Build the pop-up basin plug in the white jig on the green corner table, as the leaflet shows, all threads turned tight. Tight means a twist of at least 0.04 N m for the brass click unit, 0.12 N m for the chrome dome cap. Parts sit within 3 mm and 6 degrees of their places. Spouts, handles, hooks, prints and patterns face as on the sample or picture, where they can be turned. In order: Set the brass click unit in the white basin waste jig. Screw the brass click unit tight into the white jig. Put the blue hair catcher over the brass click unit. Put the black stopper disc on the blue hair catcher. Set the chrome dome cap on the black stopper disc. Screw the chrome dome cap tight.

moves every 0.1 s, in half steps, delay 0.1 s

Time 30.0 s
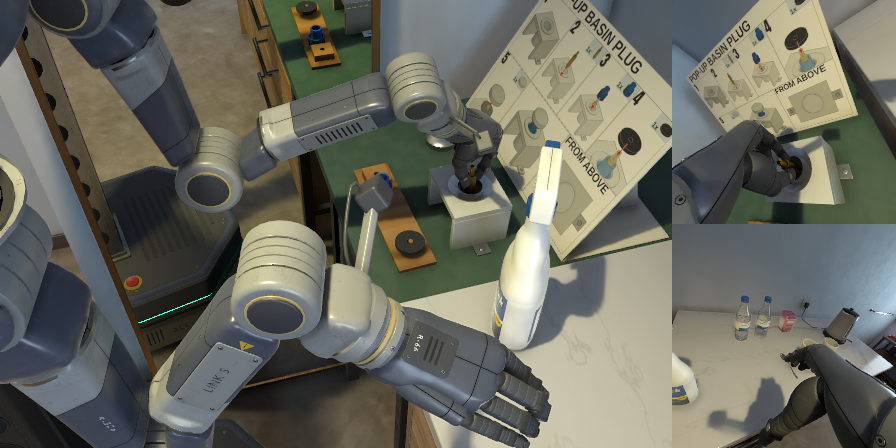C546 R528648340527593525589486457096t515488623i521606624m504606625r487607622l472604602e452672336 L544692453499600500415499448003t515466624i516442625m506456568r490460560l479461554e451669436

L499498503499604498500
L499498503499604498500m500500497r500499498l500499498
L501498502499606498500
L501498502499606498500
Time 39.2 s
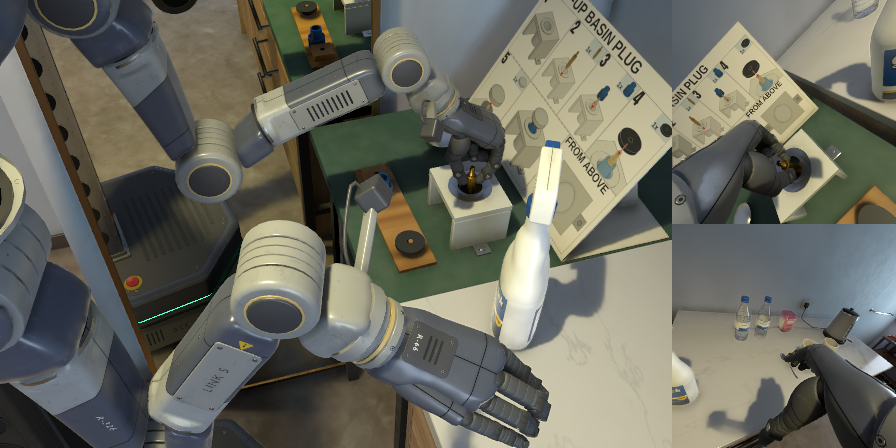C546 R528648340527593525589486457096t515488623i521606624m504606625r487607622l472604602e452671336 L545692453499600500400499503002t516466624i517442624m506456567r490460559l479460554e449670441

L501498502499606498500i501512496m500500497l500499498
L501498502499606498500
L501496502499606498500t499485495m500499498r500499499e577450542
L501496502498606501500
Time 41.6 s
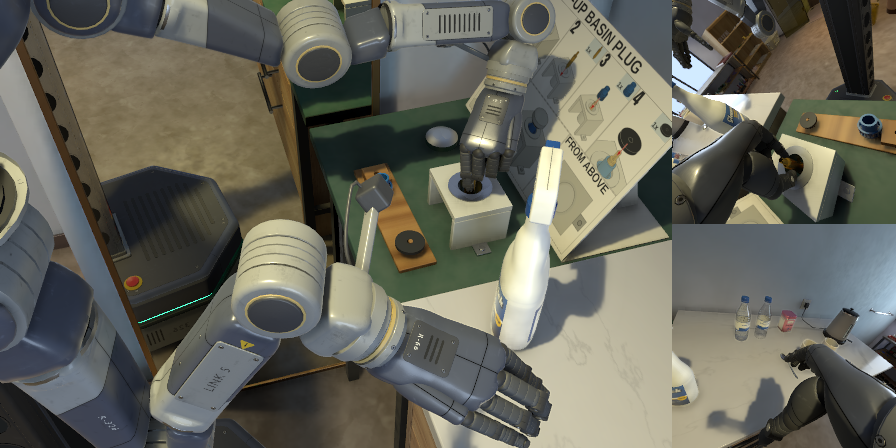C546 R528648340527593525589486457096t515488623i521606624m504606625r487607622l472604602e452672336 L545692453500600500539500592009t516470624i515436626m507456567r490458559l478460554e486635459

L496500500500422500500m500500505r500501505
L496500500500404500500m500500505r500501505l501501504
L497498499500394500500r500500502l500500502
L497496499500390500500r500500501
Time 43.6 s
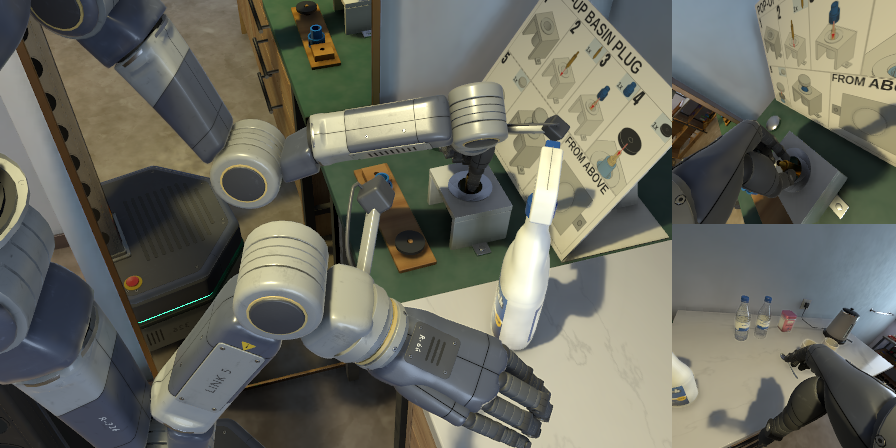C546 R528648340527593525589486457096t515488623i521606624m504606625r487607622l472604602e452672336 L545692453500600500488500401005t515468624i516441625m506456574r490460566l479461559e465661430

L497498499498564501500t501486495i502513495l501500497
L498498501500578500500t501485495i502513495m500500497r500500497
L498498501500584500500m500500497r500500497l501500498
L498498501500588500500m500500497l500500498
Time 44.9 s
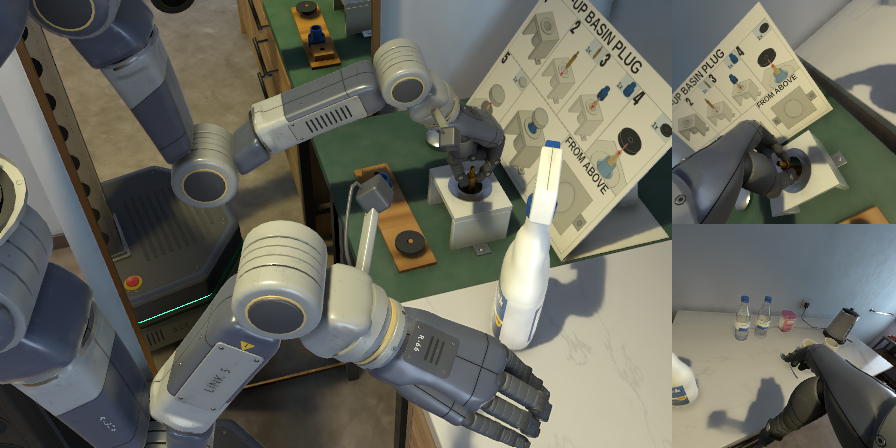C546 R528648340527593525589486457096t515488623i521606624m504606625r487607622l472604602e452672336 L545692453500600501404500471003t516467624i516443625m506456564r490459557l478459552e448671439

L499496503498526501500m500499500r500498499
L499498503498550501500
L499498503500572500500
L499498503500590500500
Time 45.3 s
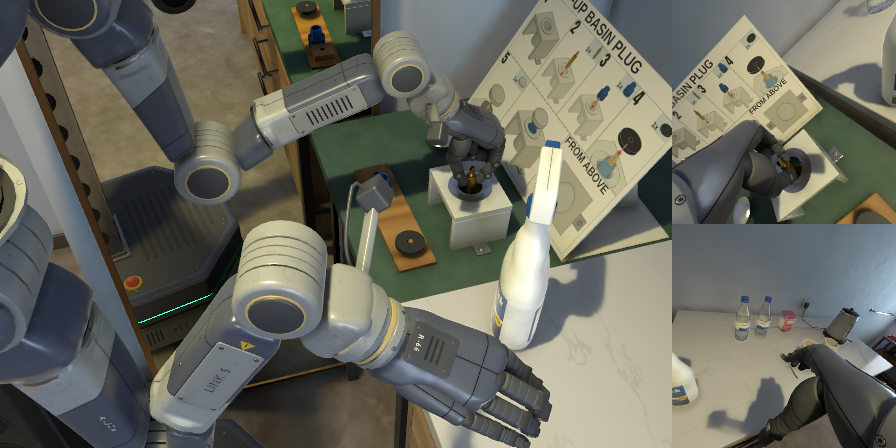C546 R528648340527593525589486457096t515488623i521606624m504606625r487607622l472604602e452672336 L545692453499600500400499492003t516467624i516443625m506455563r490457556l478459551e449670441

L499498503499602498500
L501498502499606498500
L501498502500606500500
L501496502498606501500t498485495i502512496
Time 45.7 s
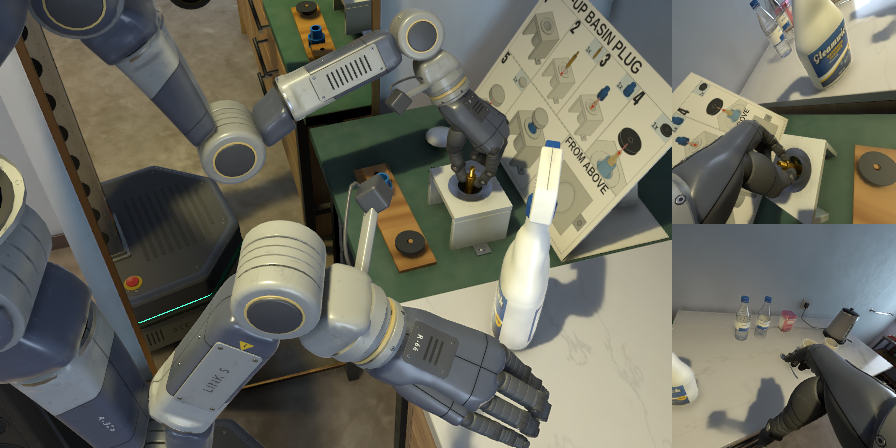C546 R528648340527593525589486457096t515488623i521606624m504606625r487607622l472604602e452672336 L545692452500600501420499560003t517467624i516443625m506455563r490457556l478459551e458666449

L501496502497606499500
L501496502499606498500
L501496502500598500500
L501496502500586500500
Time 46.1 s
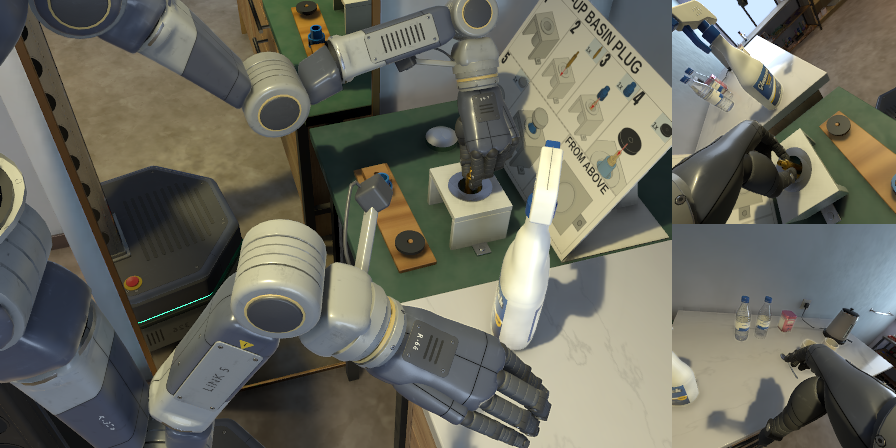C546 R528648340527593525589486457096t515488623i521606624m504606625r487607622l472604602e452672336 L544692452500600500488500599003t517467624i516442625m506455563r490457556l478459551e474652458

L503496501500564500500
L503496501500532500500t496487496i502514495
hold
hold
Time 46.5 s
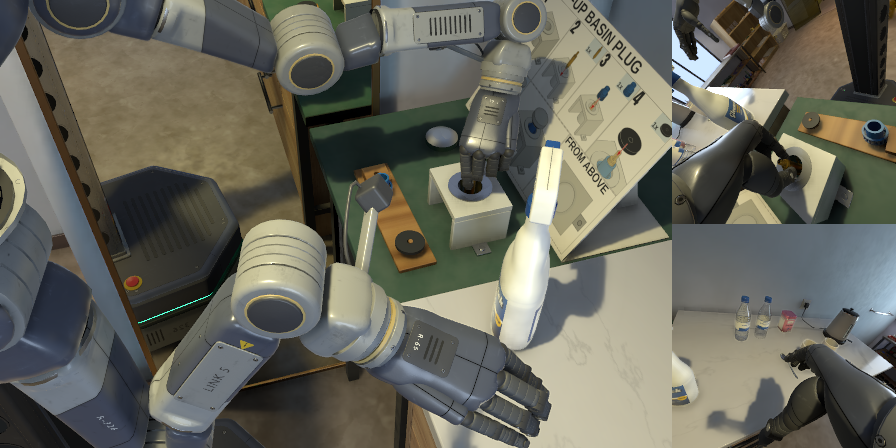C546 R528648340527593525589486457096t515488623i521606624m504606625r487607622l472604602e452672336 L544692453500600500534500594003t518466624i516441625m506455563r490457556l478459551e484638460

hold
L499496498500502500500t498493498i502509498
L497496499t500499500i500501500
L497496499500476500500t500501500i500499500
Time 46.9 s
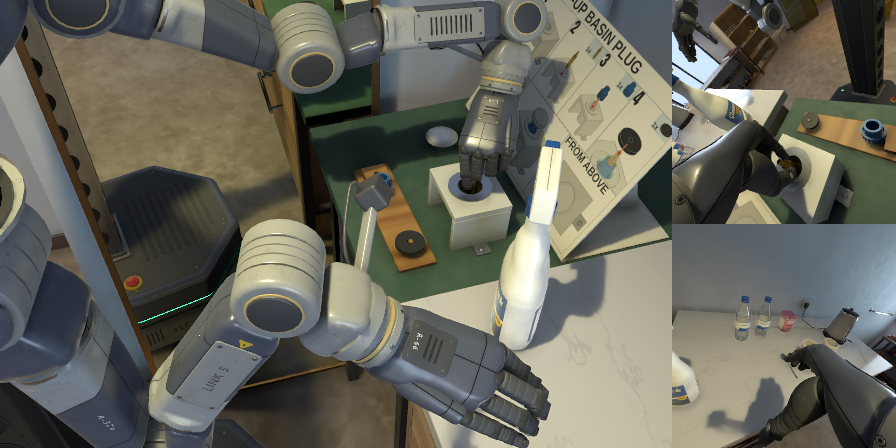C546 R528648340527593525589486457096t515488623i521606624m504606625r487607622l472604602e452672336 L544692453500600500535500594003t517466624i516441625m506455563r490457556l478459551e484638460

L497498499500446500500t500502500i499497500
L497498499500422500500t500503499
L496498500500408500500
L495498499500402500500t500501500i500498500
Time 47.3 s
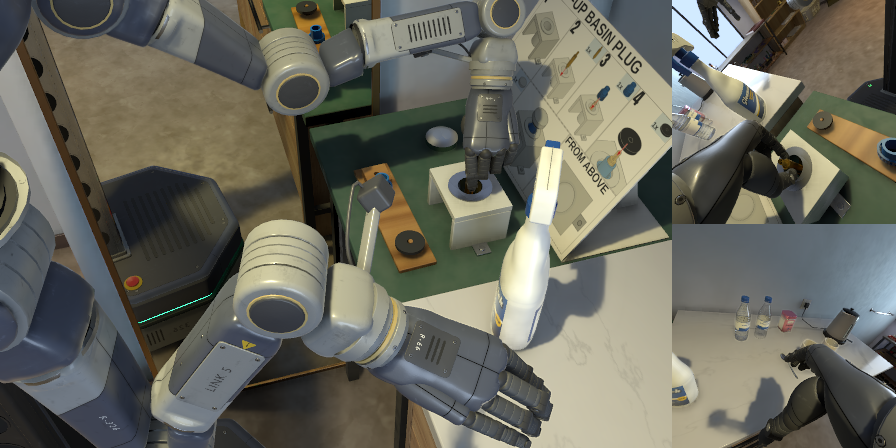C546 R528648340527593525589486457096t515488623i521606624m504606625r487607622l472604602e452672336 L545692453500600500500500600007t517468624i515438626m506455563r490457556l478459551e476649459

L497498499500402500500t499501501m500500502r500501502l500501504e434564453
L499498498500402500500m500503504r500502506
L499498498500402500500t498501500m500501504r500502504l500501502
L499498498500404500500m500501507r500502506l501502503
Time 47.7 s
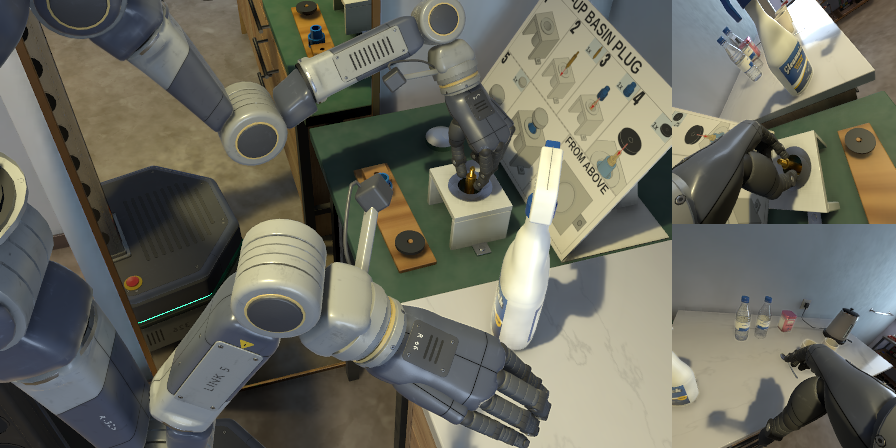C546 R528648340527593525589486457096t515488623i521606624m504606625r487607622l472604602e452672336 L544692453500600500432500574009t517470624i516436626m506455565r490458558l478460554e461664450

L497498499500404500500r500501505l501501504
L497498499500402500500m500499504
L499498498500404500500t499497500i500506499m500500504r500500503l500500503
L499498498500414500500t500496501i500506500
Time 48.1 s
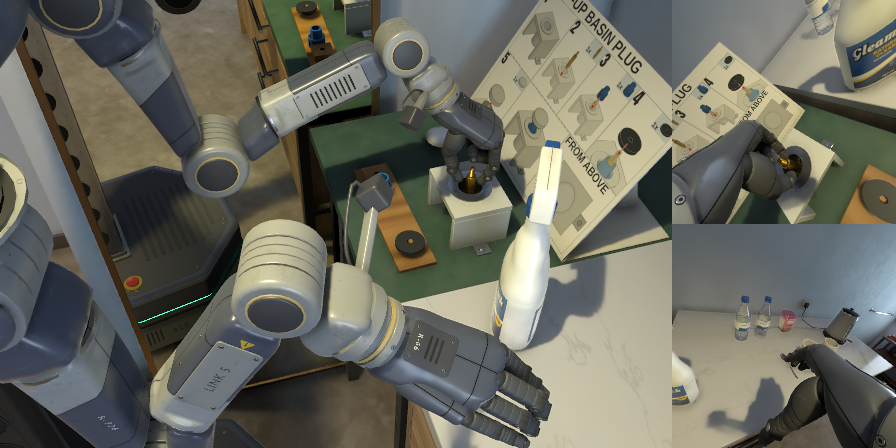C546 R528648340527593525589486457096t515488623i521606624m504606625r487607622l472604602e452672336 L544692453499600500400499509010t515471624i516436626m506456571r490460565l479461558e449670442

L500500500500432500500
L498500501t500496500i500500499
L497500499500504500500t500496498i501506498m500500499
L496500500500534500500t501491497i502511497m500500497r500500497l501499498
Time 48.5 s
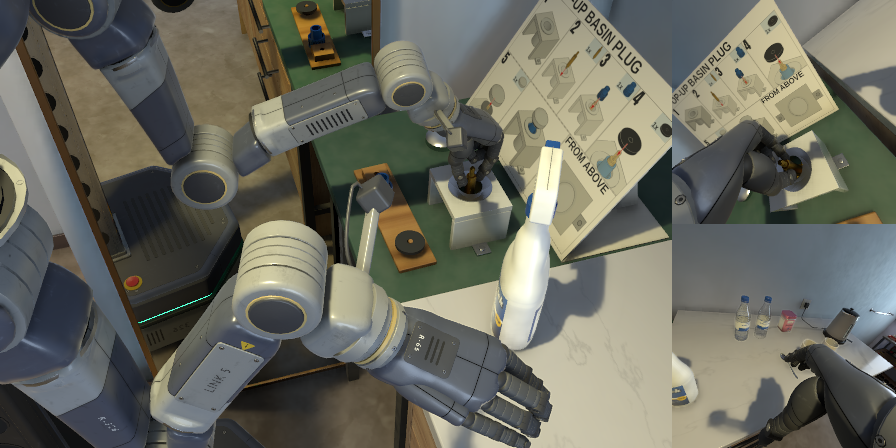C546 R528648340527593525589486457096t515488623i521606624m504606625r487607622l472604602e452672336 L544692453500600500407500462005t515468625i515440626m506457574r490460566l478461560e448671439

L497498502500554500500t502487495i503516495
L498498501500572500500i503517494m500500497l501499497
L497498499500584500500t501486496i503518494m500500497r500500497
L497498499500588500500t500486496m500500497l500500498
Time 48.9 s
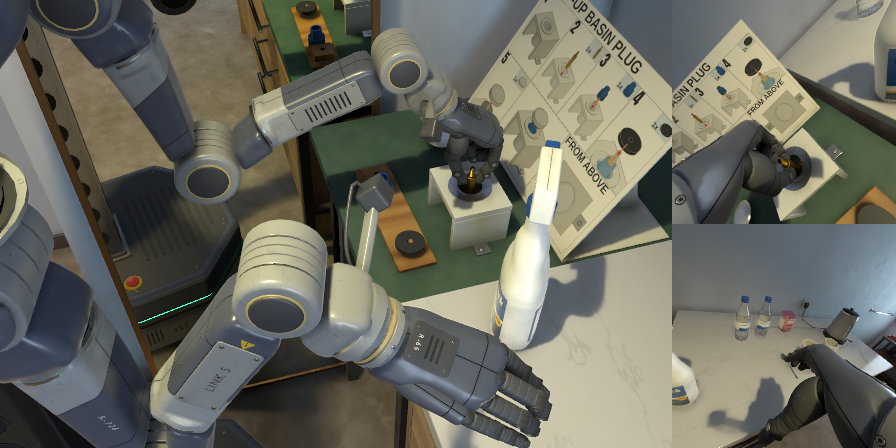C546 R528648340527593525589486457096t515488623i521606624m504606625r487607622l472604602e452672336 L544692453500600500400500499002t516466624i516441626m506457572r490460563l479460558e449670442

L496498498499588498500m500500497r500500497l500500498
L496498498499578498500t499487496i502516494m500500497r500500497l500500498
L496498498500564500500t497490496i502514494m500500497l500499498
L496498498500538500500t495494498i501510496m500500497r500499497l500499498
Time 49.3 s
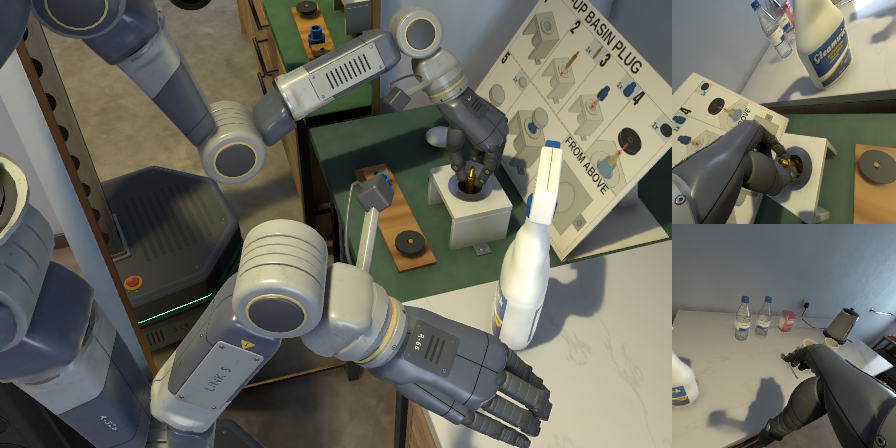C546 R528648340527593525589486457096t515488623i521606624m504606625r487607622l472604602e452672336 L544692453500600500418500558002t519465624i516441626m506456568r491460560l479460555e457666448

Lm500500497l500499498
Lt495490497i502514495l500499498
Lt495487496i503517494m500499498r499499499l500499498
L498498501500504500500t496486495r499499499
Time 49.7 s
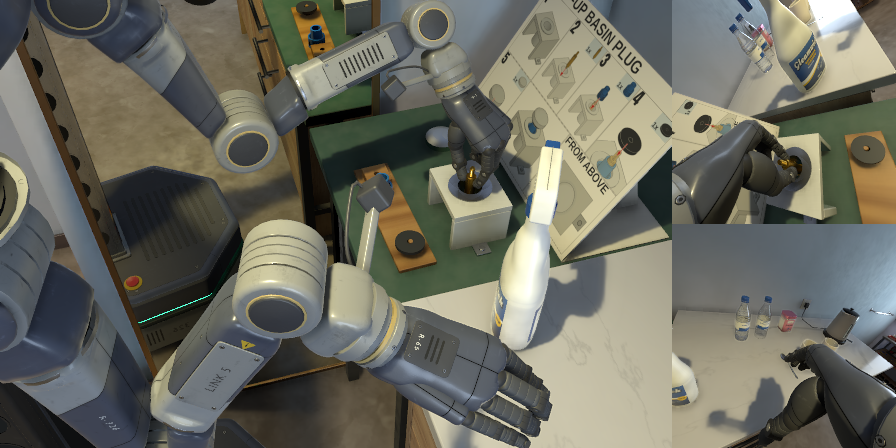C546 R528648340527593525589486457096t515488623i521606624m504606625r487607622l472604602e452672336 L544692453500600500429500570002t518466624i516441626m507456564r491459557l478459552e460665450

L498498501500530500500
L498498501500556500500i503517493r500499499
L498498501500566500500
L498498501500564500500
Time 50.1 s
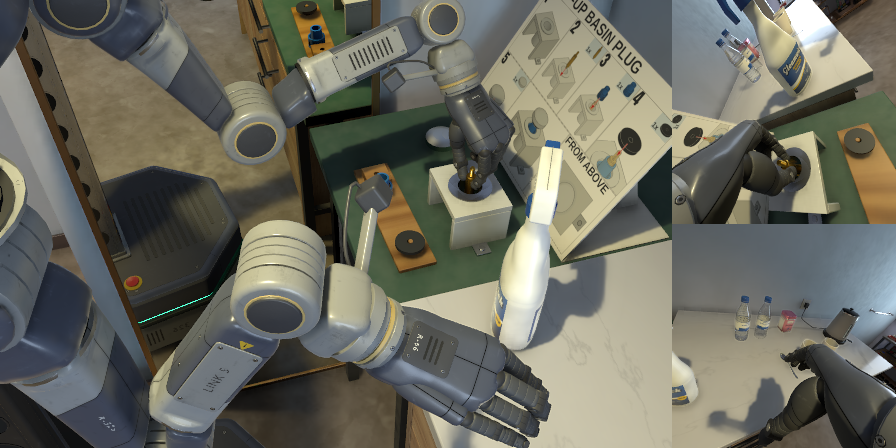C546 R528648340527593525589486457096t515488623i521606624m504606625r487607622l472604602e452672336 L544692453500600500446500584002t519465624i516441626m507455563r490458556l478458551e464661453

L499498503500540500500t494487495
L499496503500514500500
hold
Lt492488496
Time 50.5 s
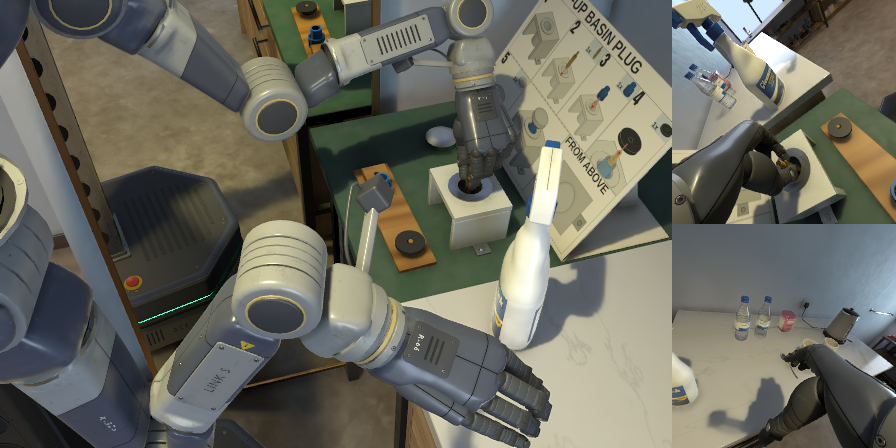C546 R528648340527593525589486457096t515488623i521606624m504606625r487607622l472604602e452672336 L544692452499600500474500597000t520464624i516442625m507455563r490457556l478458551e470656457

Lt494491497i502512496
L504498502501508497500t499497499i501504499
L504498502501514497500t501501500i499499500
Lt500502500i499497500
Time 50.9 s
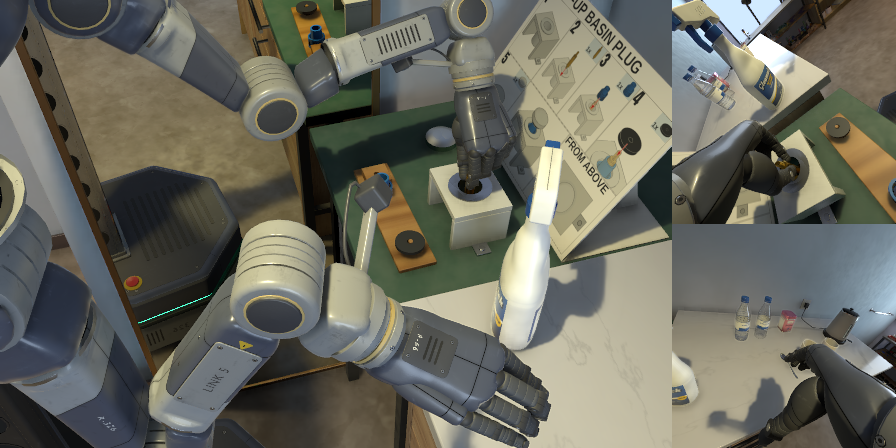C546 R528648340527593525589486457096t515488623i521606624m504606625r487607622l472604602e452672336 L543692452500600500477500597000t519464624i517442625m507455563r490457556l478458551e471655457

L501498502500502500500t499504500i499497500
Lt499504500i500497500
hold
L497496499t500502500i500497500m500500501
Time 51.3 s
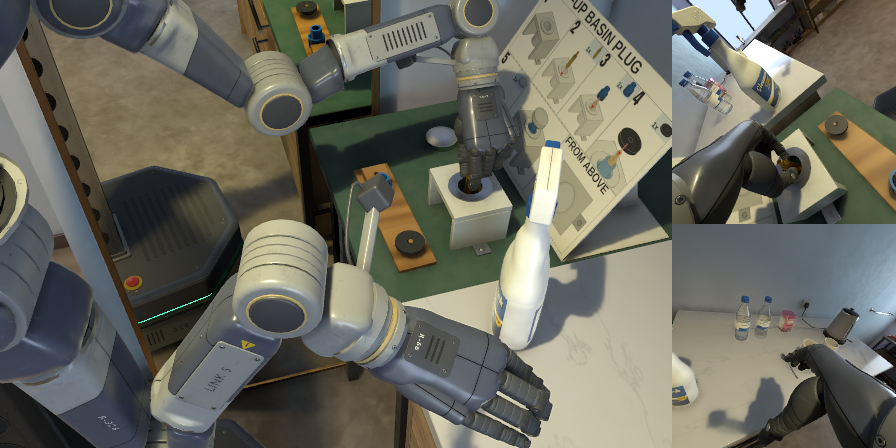C546 R528648340527593525589486457096t515488623i521606624m504606625r487607622l472604602e452672336 L544692453500600499481501598006t519468624i516438625m507455563r490457556l478458551e472654458

L497482499501496502500t498509500i499490500m500501505r500502503l500500503
L497468499500490504500t497510501m500501504r500502506l501502505
L492458502498472508500i499493500m500501507r500501504l501503505
L483454506496454512500t498504500m500500506r500500503l501502504
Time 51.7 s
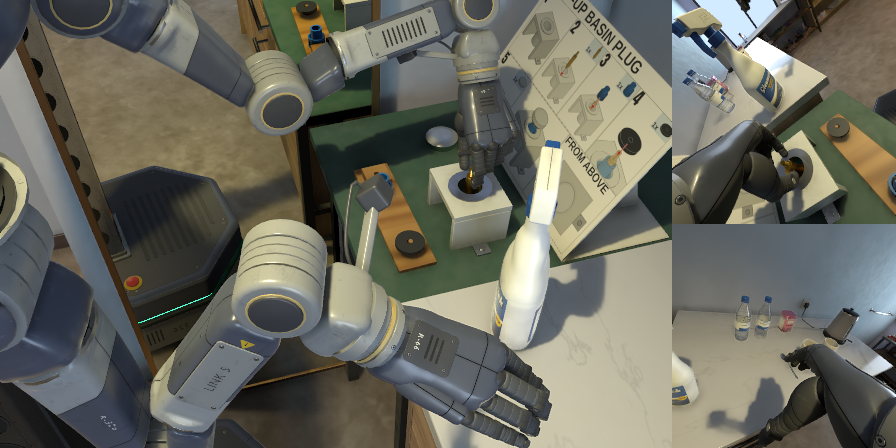C546 R528648340527593525589486457096t515488623i521606624m504606625r487607622l472604602e452672336 L544688453499600500477500597017t518475624i515430625m507456567r490459559l478459554e472654458

L467464515492438517500t498502500i500499500m500500506r500500502l500500503
L452476522486426520500m500500502l500500502
L447492525484420519500m500500502r500500502l500500502
L447504525480416517500r500500502
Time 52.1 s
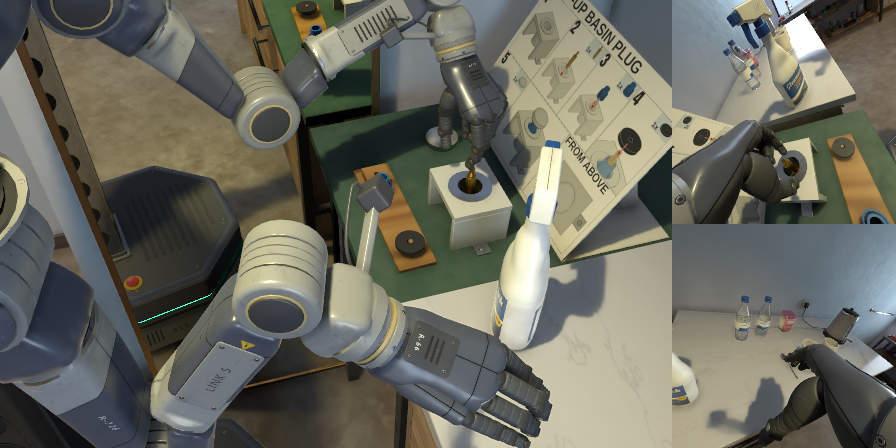C546 R528648340527593525589486457096t515488623i521606624m504606625r487607622l472604602e452672336 L537681456489599490437500578023t515480624i515427625m507457573r490459563l479460558e466660455

L449512524476414515500r500500502
L451516523474414511500r500500502
L451520523474416507500
L450522521473416502500
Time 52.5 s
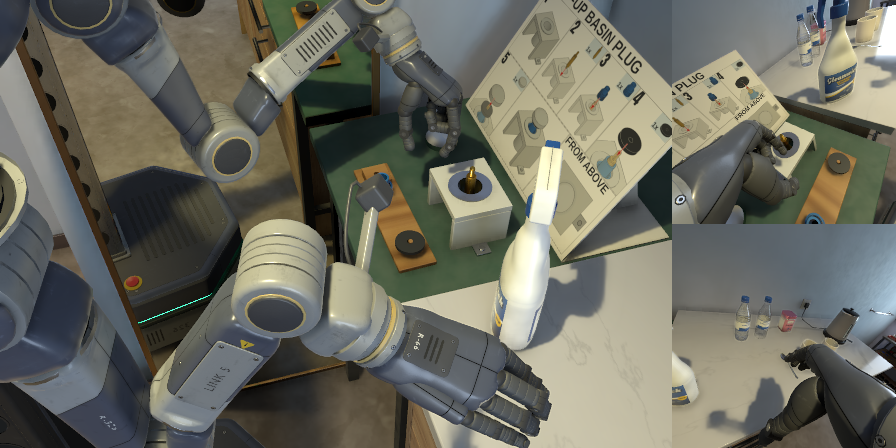C546 R528648340527593525589486457096t515488623i521606624m504606625r487607622l472604602e452672336 L527683461493594466403501523023t515480624i515427625m507457574r490459565l479461559e450670448

L447524521473414498500
L446526519475416494500
L446530519478418490500
L447534516481424488500
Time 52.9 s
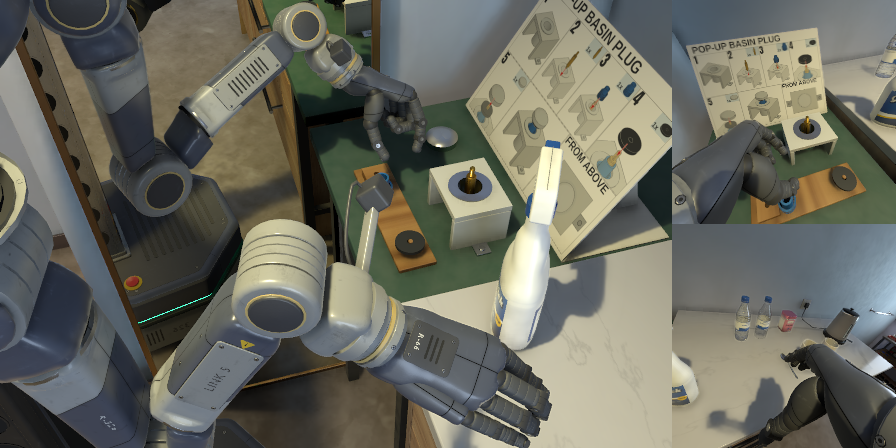C546 R528648340527593525589486457096t515488623i521606624m504606625r487607622l472604602e452672336 L516688465521585452408500460023t515480624i515427625m507457574r490459566l479461559e424675438

L453532515483436487500
L462530511488450488500
L472524508492464491500
L482518504496478493500
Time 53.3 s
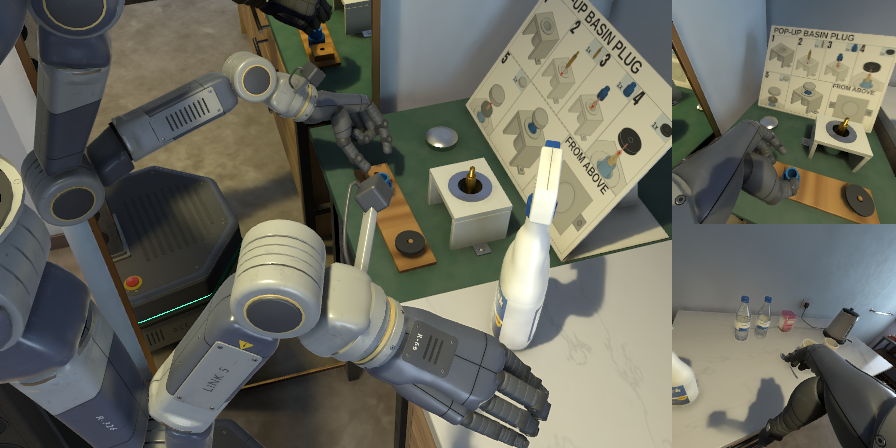C546 R528648340527593525589486457096t515488623i521606624m504606625r487607622l472604602e452672336 L507694469550577460438500421023t515480624i515427625m507457574r490459566l479461559e398670431

L492510502498490497500
L497504502500496500500
hold
hold
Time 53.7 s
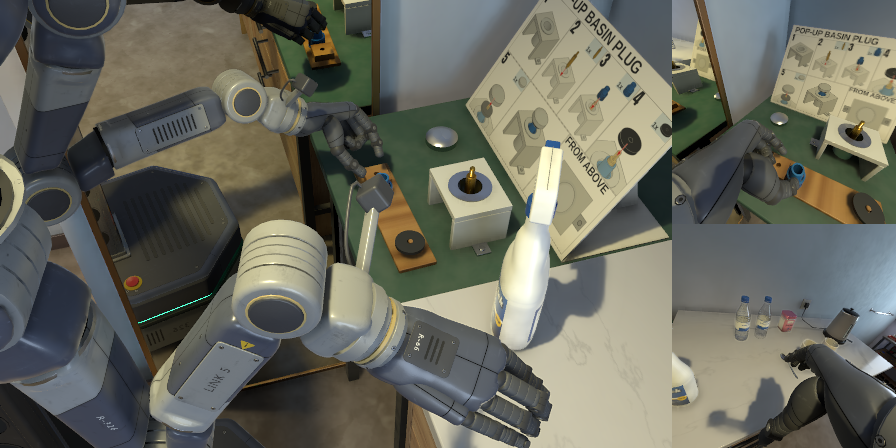C546 R528648340527593525589486457096t515488623i521606624m504606625r487607622l472604602e452672336 L506697469557574464447500415023t515480624i515427625m507457574r490459566l479461559e393668429

L504508495t500499500i500501500
L509516492t500494499i500505499m500500499r500500499
L514522489t500496500i500503500m499500500r500500501
L516524488t500496500i500503500r500501500
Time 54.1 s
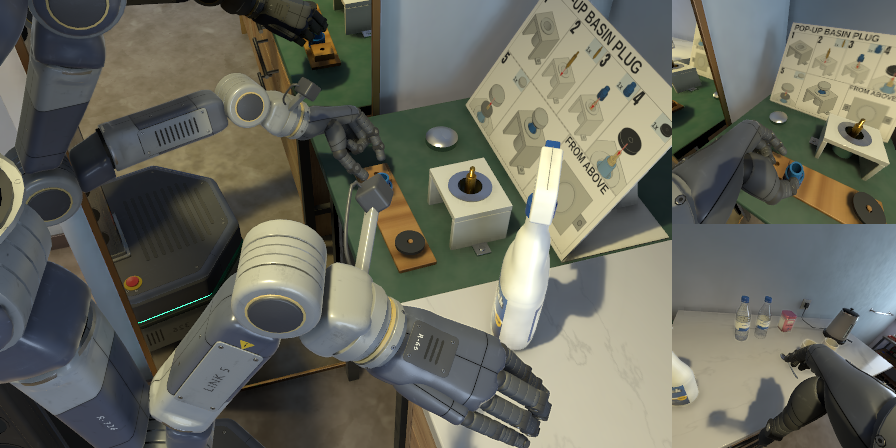C546 R528648340527593525589486457096t515488623i521606624m504606625r487607622l472604602e452672336 L507699469557575465447500415021t515478624i515428625m507457574r490459566l479461559e394668429

L513520490500498500500m500500501r500500501
L506514491t500496500i500504500
L502506496t500496500i500504500
L500502500499502498500t500496500i500504500
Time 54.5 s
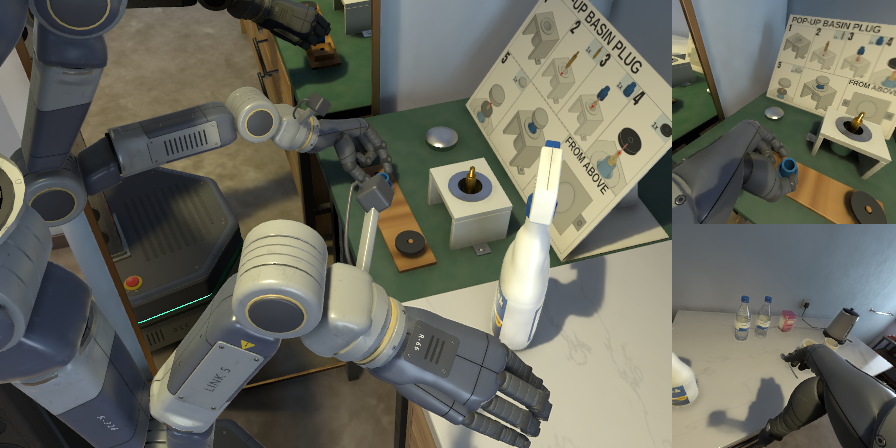C546 R528648340527593525589486457096t515488623i521606624m504606625r487607622l472604602e452672336 L510703466557575465448500415015t515474624i515431625m506457574r490460566l479461559e395669429

Lt500496500i500504500
Lt500496500i500505500
Lt500501500i500502500
Lt500496499i500504499m500500499r500500499
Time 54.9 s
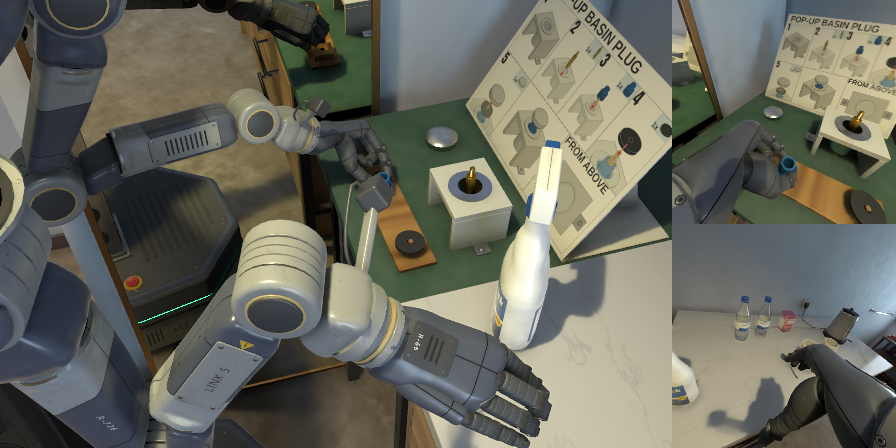C546 R528648340527593525589486457096t515488623i521606624m504606625r487607622l472604602e452672336 L510704466557574464447500415010t516471625i515435626m506457575r490460566l479461559e395669430

Lt500491497i501507497m500500497r500500497l500500498
Lt501487497i502510497
L499496498m500500497r500500497l501500497
L501482497t501489497i501510497m500500497r500500497
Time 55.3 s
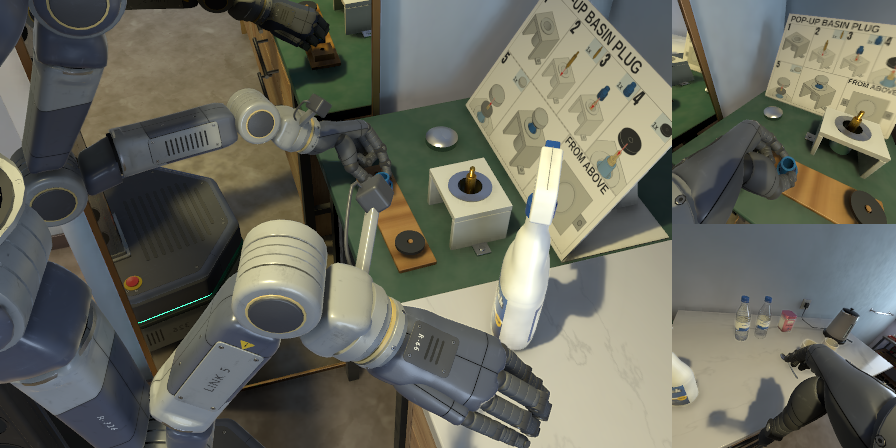C546 R528648340527593525589486457096t515488623i521606624m504606625r487607622l472604602e452672336 L510704466557574464447500415008t515470624i516437625m507457572r490460564l478461558e395669430

L507466496i501511497m500500497r500500497l501499498
L523452491m500500497r500500497l500500498
L542440484
L558430476m500500497r500500497l500500498
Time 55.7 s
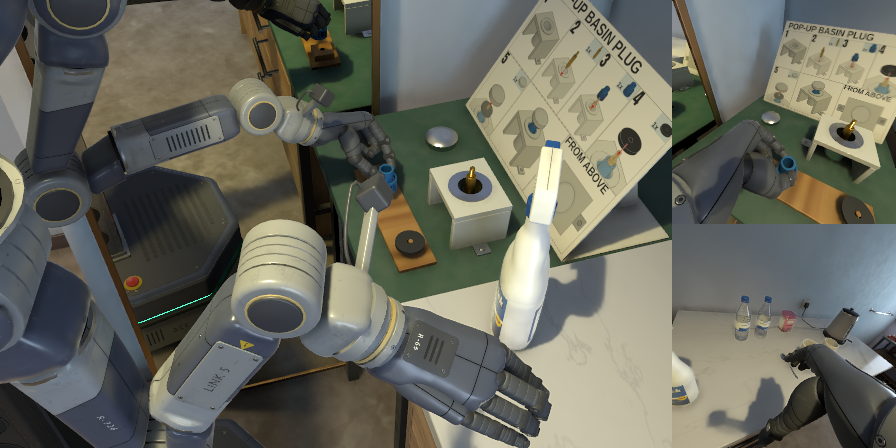C546 R528648340527593525589486457096t515488623i521606624m504606625r487607622l472604602e452672336 L513697465557574464447500415008t515469624i515436625m507457569r490460561l479460555e398670430

L571422471501502502500
L579422468m500500497r500499498l500499498
L579428468
L573446470m500499498r499499498l500499498
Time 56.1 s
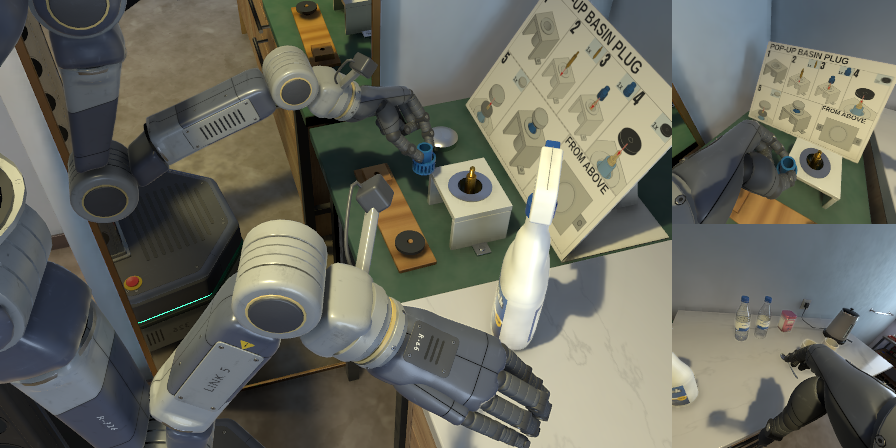C546 R528648340527593525589486457096t515488623i521606624m504606625r487607622l472604602e452672336 L528681459556575464446500416008t515469624i516436625m507456566r490460558l479460553e414674437

L562466474
L541492482
L522510489501502497500m500499499r500498499l500499500
L507512496
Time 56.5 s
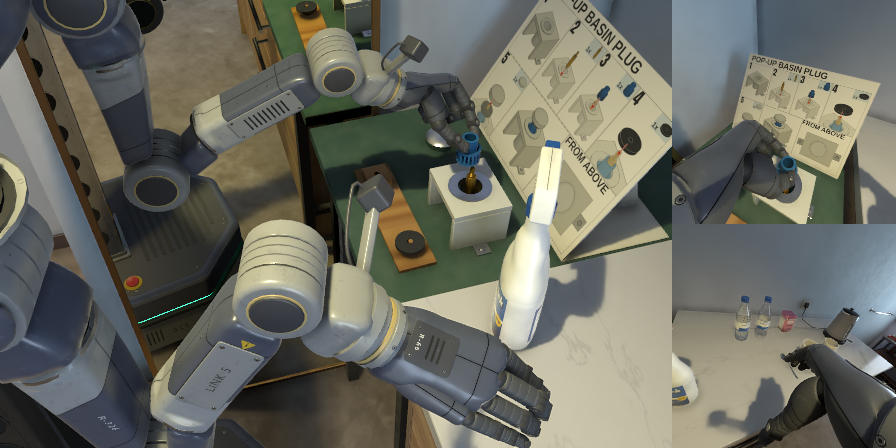C546 R528648340527593525589486457096t515488623i521606624m504606625r487607622l472604602e452672336 L542674454556575464446500416008t515469624i516436625m507456564r490459556l478459551e430675442

hold
hold
hold
L498510501
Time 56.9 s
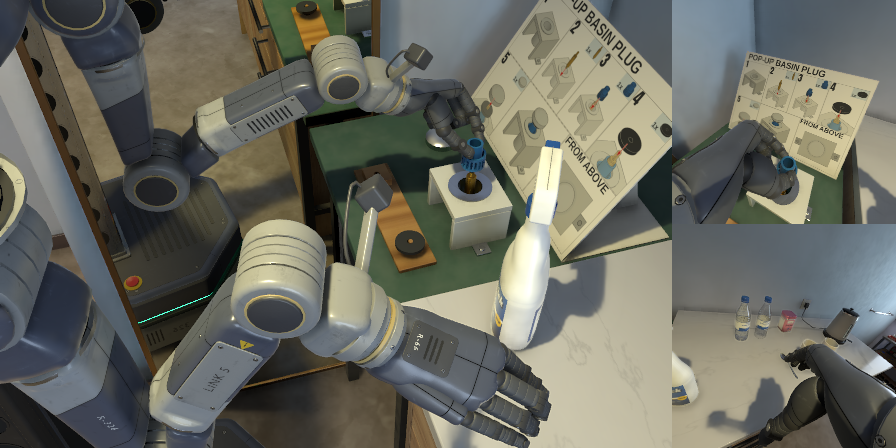C546 R528648340527593525589486457096t515488623i521606624m504606625r487607622l472604602e452672336 L543676453556574464445501416009t515469624i516436625m507455563r490457556l478458551e430675442

L498520501
L497522499
L497520499
L497514499
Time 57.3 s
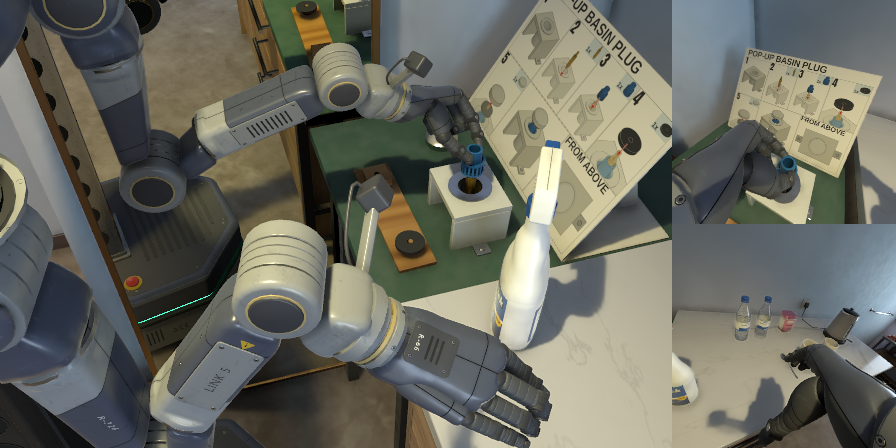C546 R528648340527593525589486457096t515488623i521606624m504606625r487607622l472604602e452672336 L543679453556574464445500416009t515469624i516436625m507455563r490457556l478458551e428675441

L498510501
L498508501
L497506499
hold
